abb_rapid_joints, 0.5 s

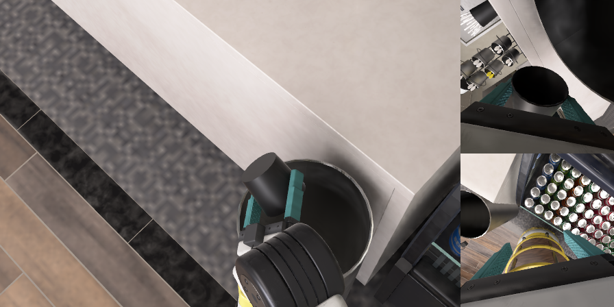R joints -14 9 0 104 -10 70 17, 504 -96 261, 0 0 -100, 0 -100 0, 110. L joints 21 56 -19 122 -42 -90 -131, 656 332 16, 98 -17 -11, 5 72 -69, 90. Camera 238 327 1175, 38 7 -92, -1 -100 -8
T_ROB_R: MoveAbsJ [-14.0,8.6,0.1,103.8,-9.5,70.1,17.4], vmax, fine, tool0;
T_ROB_R: g_MoveTo 110.0;
T_ROB_L: MoveAbsJ [21.0,55.6,-19.3,122.3,-41.6,-89.9,-130.7], vmax, fine, tool0;
T_ROB_L: g_MoveTo 90.1;

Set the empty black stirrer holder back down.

T_ROB_L: MoveAbsJ [21.8,51.9,-18.0,123.1,-43.9,-85.8,-121.0], vmax, fine, tool0;
T_ROB_L: g_MoveTo 80.5;
